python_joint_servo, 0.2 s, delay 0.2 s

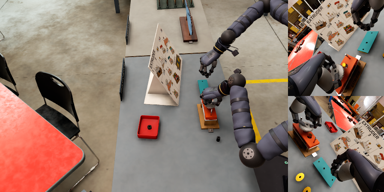R joints 87 61 -102 117 62 -44 33, 506 -191 962, 0 0 -100, 83 56 0, 6, tips 15 35 124, 24 56 126, 6 56 125, -10 43 56, -22 42 51. L joints 45 23 -61 118 23 -94 55, 474 21 948, -1 0 -100, -97 24 1, 8, tips 18 -30 107, 18 -61 108, 6 -45 62, -10 -43 56, -22 -42 51. Torso joints 741. Base. Camera 488 973 1923, 23 -68 -70, -96 -25 -7
right.servo_j([1.518, 1.063, -1.787, 2.042, 1.083, -0.776, 0.574])
right.gripper.move(0.006)
right.move_thumb(0.015, 0.035, 0.124)
right.move_index(0.024, 0.056, 0.126)
right.move_middle(0.006, 0.056, 0.125)
right.move_ring(-0.010, 0.043, 0.056)
right.move_little(-0.022, 0.042, 0.051)
left.servo_j([0.793, 0.401, -1.065, 2.065, 0.407, -1.649, 0.966])
left.gripper.move(0.008)
left.move_thumb(0.018, -0.030, 0.107)
left.move_index(0.018, -0.061, 0.108)
left.move_middle(0.006, -0.045, 0.062)
left.move_ring(-0.010, -0.043, 0.056)
left.move_little(-0.022, -0.042, 0.051)
torso.move(0.741)
base.move(0.000, 0.000, 0.000)

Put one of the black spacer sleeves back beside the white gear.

right.gripper.move(0.000)
right.move_thumb(0.017, 0.051, 0.119)
right.move_index(0.022, 0.046, 0.122)
right.move_middle(0.005, 0.049, 0.121)
right.move_little(-0.021, 0.042, 0.051)
left.servo_j([0.777, 0.408, -1.075, 2.055, 0.391, -1.624, 0.966])
left.gripper.move(0.000)
left.move_thumb(0.019, -0.039, 0.102)
left.move_index(0.020, -0.051, 0.103)
left.move_ring(-0.010, -0.044, 0.056)
left.move_little(-0.021, -0.041, 0.051)
